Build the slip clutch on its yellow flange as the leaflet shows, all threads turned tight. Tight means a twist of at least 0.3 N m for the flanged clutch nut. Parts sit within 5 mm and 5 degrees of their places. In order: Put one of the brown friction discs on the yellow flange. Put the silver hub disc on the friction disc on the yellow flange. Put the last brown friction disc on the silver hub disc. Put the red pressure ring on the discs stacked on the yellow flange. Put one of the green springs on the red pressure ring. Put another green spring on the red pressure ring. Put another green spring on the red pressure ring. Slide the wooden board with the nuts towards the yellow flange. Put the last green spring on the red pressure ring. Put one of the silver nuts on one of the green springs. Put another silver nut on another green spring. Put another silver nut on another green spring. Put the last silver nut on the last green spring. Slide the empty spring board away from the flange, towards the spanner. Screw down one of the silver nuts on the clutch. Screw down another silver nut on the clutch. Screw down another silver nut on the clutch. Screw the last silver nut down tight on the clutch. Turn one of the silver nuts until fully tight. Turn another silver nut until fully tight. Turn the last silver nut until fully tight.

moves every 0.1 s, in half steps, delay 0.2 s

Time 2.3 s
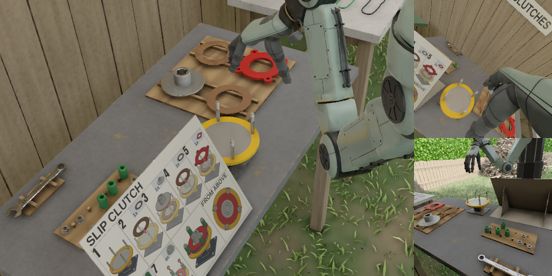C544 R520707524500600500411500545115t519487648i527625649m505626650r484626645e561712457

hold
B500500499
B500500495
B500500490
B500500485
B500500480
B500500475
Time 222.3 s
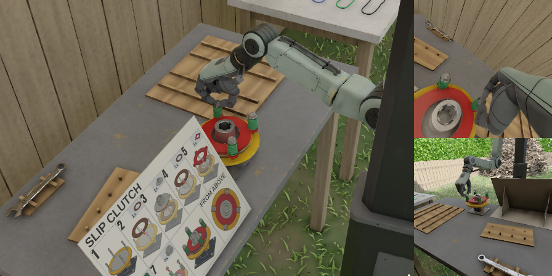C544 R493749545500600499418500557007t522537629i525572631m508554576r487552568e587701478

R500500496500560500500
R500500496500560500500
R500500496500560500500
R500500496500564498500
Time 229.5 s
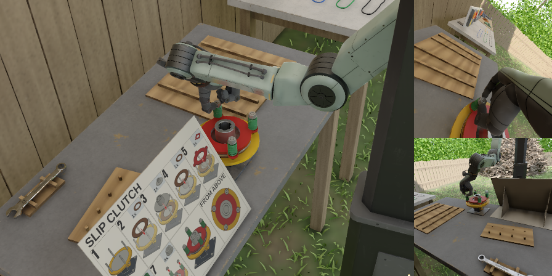C544 R494750544500600500572500570008t522536629i524572631m508553582r487550573e553686484

Rt500497500i499505500m500500501r500500502
R500500500500498500500t500501500m500500504r500499504
R500500500500490500500i500501499m500499506r500499505
R500500502500476500500t500502499r500499504
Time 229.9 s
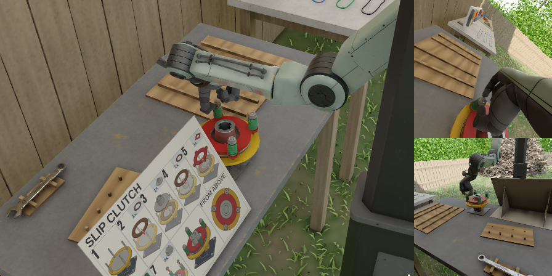C544 R494750544500600500571500570015t522531629i523577631m508553582r487550573e553686484

R500500502500450502500m500500503r500500503
R500500502500428502500t500501500m500500502
R502500502500420500500
R502498502500420500500
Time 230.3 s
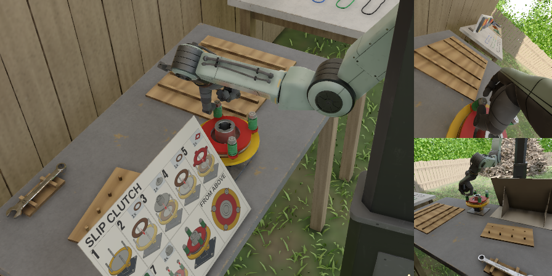C544 R494750544500600500555500583012t522534629i523578630m508552588r487548578e559690482

R500500502500424502500
R498500504502430502500
R498500504502434502500
R500500502500436502500
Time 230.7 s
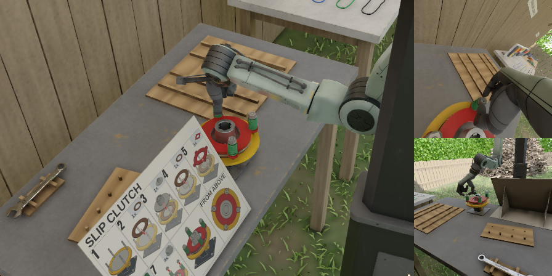C544 R494750544501600499498501600012t522534629i523578630m508552589r487549579e575699477

R500500502498438502500
R498500502500442502500
R498500502500444502500
R498500500498444502500t500503500i500497501
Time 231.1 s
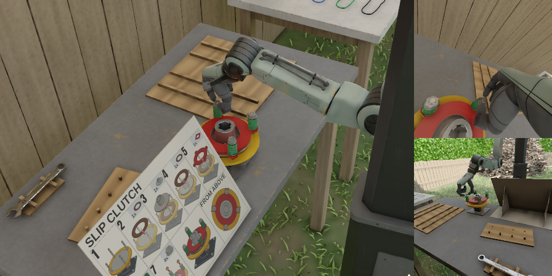C544 R493750545501600500451501587012t522534629i523578630m508552589r487549579e584701475

R498500500498444502500t500504500i500495501
R500500502500444502500t500504500
R498500502500442500500t500498500i501494500
R498500502498440500500i501494499
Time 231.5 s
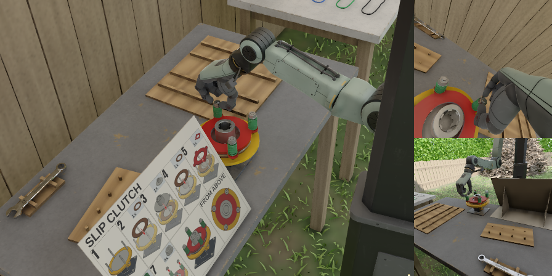C544 R493750545500600500419500558009t522536629i523576631m508552589r487549579e587702478

R498500500498440500500i501494499
R498500500498440500500t500505498i501495497m500500499r500500499
R500500498498444500500t500508497i501494496m500500496r500500497
R502498498498452500500t500506498i501496497r500500496
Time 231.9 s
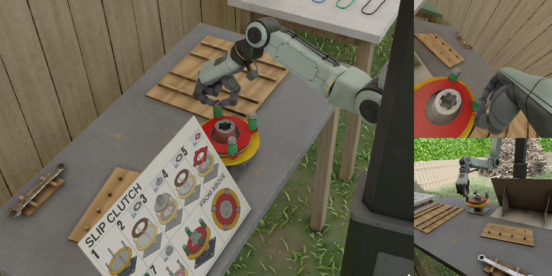C544 R492750545500600500401500516008t522535629i524571632m508552589r487549579e584699484

R500498498t500507498i501493497m500500496
R500498500500506500500t501506497i502492496m500500497r500500497
R502498500500536500500t501508497i502491496m500500497r500501497
R502500500500556500500t501507497m500500496r500500497
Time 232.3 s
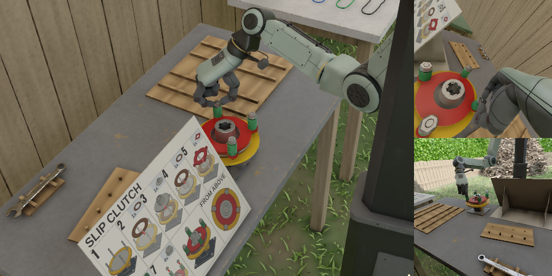C544 R492750545500600499401500484006t522536629i524571631m508552585r487549576e579696492

R504500500500562500500t501508497m500500496r500501497
R504500498500562500500t502510496i501490495m500500496r500501497
R502500498502560500500i501490494m500500497r500501497
R502500498502558500500t502511495i501488494m500501498r500501498
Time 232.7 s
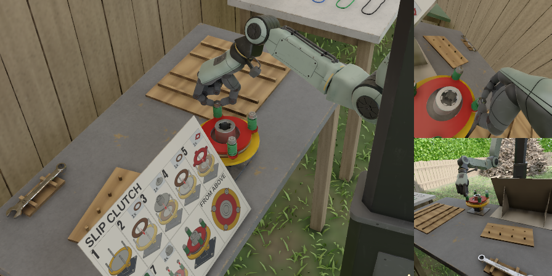C544 R492750545500600499402500519006t522537629i525571632m508552581r487549572e584699484

R502500498500558500500i502488494
R502500498500558500500t502512495
R502500498502558500500t503512495
R502500498502556500500m500500501
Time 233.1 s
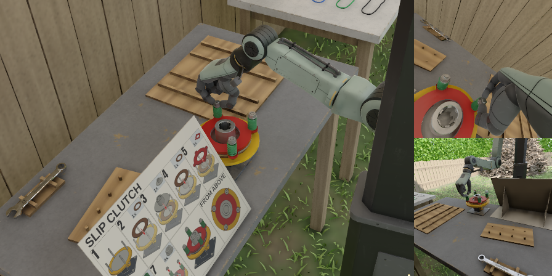C544 R493750545500600499420500560006t521537629i524571632m508553578r487551569e587702478

R502500498500558500500r500500501
R502500498500562498500
R502500498502562498500
R502500496502566498500
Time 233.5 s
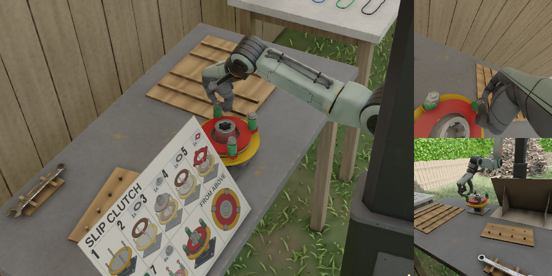C544 R493750545499600499453500588006t521537629i524571632m508553578r487551569e585701475

R500500496500570498500
R500500496500574498500t502509496i502490495
R500500496500578500500t502508497i501492496m500500501r500499501
R500500496500580498500
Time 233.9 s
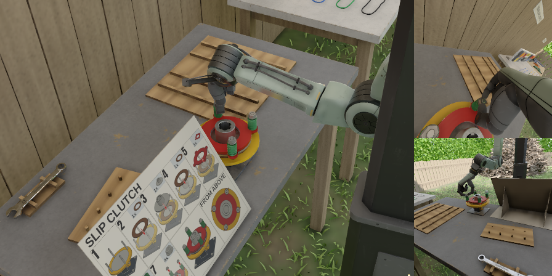C544 R494750545499600500502500600006t521537629i524571632m508553579r487551570e575699476

R500500496500576498500t501504498i501495498r500500501
R498500498500562498500t500501500i500499500m500500499r500501499
R498500498498536498500t500499500i500501500m500500499
R500500498498506498500
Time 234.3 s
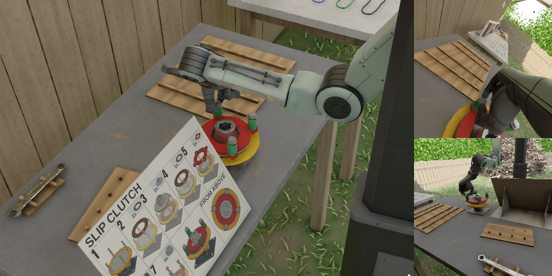C544 R494750544499600501557500582006t521537629i524571632m508553579r487550571e559691482

R502500500500474498500t501498500i500501500
R500500502500442500500i500502500
R500500502500422500500t500495500i499505500
R502500502500420500500t500497500i499508499m500499505r500498504
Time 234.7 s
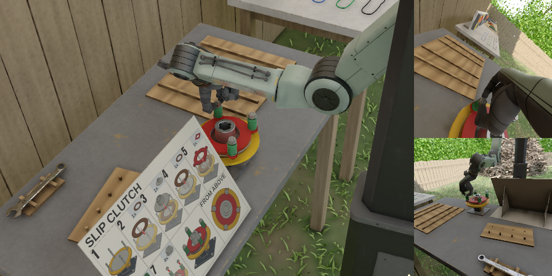C544 R494750544500600500563500578008t521536629i524572632m508553579r487551570e557689483

R500500502500424502500t500499500i499505499m500500507r500499506
R498500504500428502500t501502499i500502499m500499508r500499507
R500500504500430502500m500500506r500499506
R500500502500436502500
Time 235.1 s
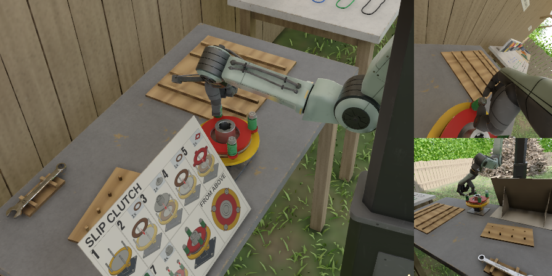C544 R494750544500600500509500600015t522532629i523579631m508552583r487549573e573698477

R498500502500438502500t500501500i500499500m500500502
R498500502500440502500r500500501
R498500502500442502500
R498500502500442502500
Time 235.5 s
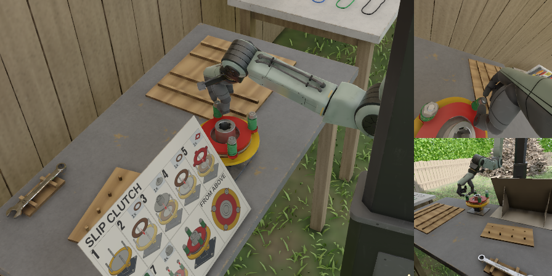C544 R493750545500600500459501591012t522534628i523579631m508552588r487548579e583701475

R498498502500442502500
R498500502500442502500m500501501
R498500500498442500500
R498500500498442500500
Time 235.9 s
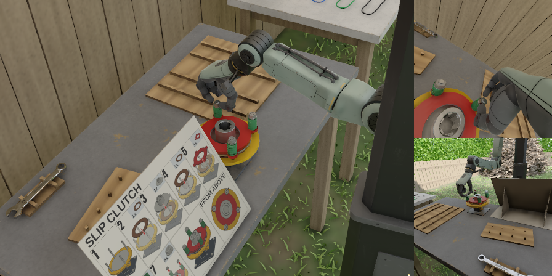C544 R493750545500600500424500565012t522534629i523578631m508552589r487549580e587702477

R498500502500442500500
R498500500500440500500t500502500i500497500
R498498498498436500500t500505500i501495500
R500498500498434500500i501495500
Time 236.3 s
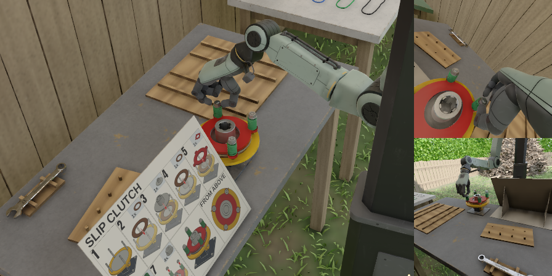C544 R492750545500600500403500525012t522535629i523578631m508553590r487549580e585700483

R498500500498432500500t500499500i501495500
R496500498498428500500i501495500
R498500498500424500500i500495500
R498500498500424498500t500503498i500497498m500500499
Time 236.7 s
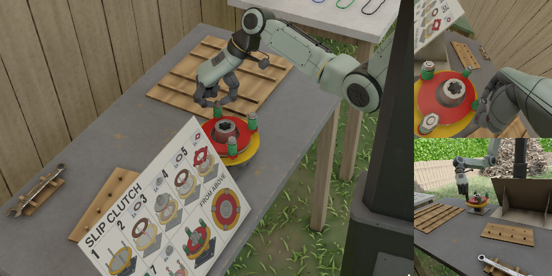C544 R492750545500600500403500475007t522537629i524573631m508553590r487549580e578695494

R500500498500436498500t501510496i501493495m500500496r500500497
R502500498498454498500t501515494i502489493r500500496
R504498498498486498500t501515494i503487493m500500496
R504498500500518498500i503486492m500500496r500500497
